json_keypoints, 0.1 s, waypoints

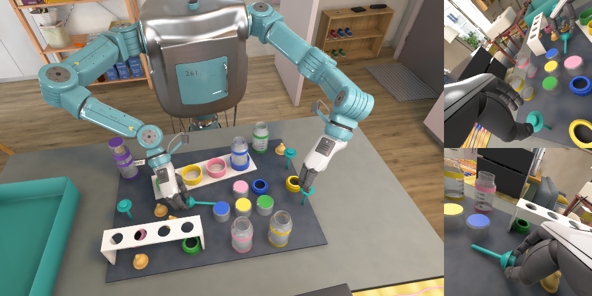R 588 -161 36, 9 34 -94, 97 -23 1, 10, tips 15 29 124, 15 64 126, 6 44 74. L 685 178 139, 0 0 -100, -58 81 0, 37, tips 15 -21 124, 21 -73 125, 4 -73 125. Base. Camera 1061 -136 734, -68 14 -72, 25 97 -5
{"right": {"points": [577.5, -201.9, 148.6, 573.4, -157.2, 36.2, 602.7, -164.3, 36.4], "thumb": [15.1, 28.9, 124.5], "index": [15.4, 64.1, 125.7], "middle": [6.3, 43.8, 74.5]}, "left": {"points": [684.8, 178.0, 259.3, 668.5, 200.8, 139.3, 701.5, 154.7, 139.4], "thumb": [14.9, -20.9, 124.2], "index": [21.3, -72.8, 125.3], "middle": [3.9, -72.7, 125.3]}, "base": [0.0, 0.0, 0.000]}

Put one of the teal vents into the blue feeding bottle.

{"right": {"points": [578.3, -201.8, 149.4, 574.4, -157.7, 36.9, 602.3, -164.2, 37.0], "thumb": [15.2, 29.6, 124.4], "index": [15.4, 60.5, 125.1], "middle": [6.3, 43.8, 74.6]}, "left": {"points": [686.0, 177.3, 259.3, 669.8, 199.9, 139.2, 702.6, 154.1, 139.4], "thumb": [15.1, -21.2, 124.3], "index": [21.3, -73.1, 125.5], "middle": [3.9, -72.6, 125.3]}, "base": [0.0, -0.3, 0.000]}
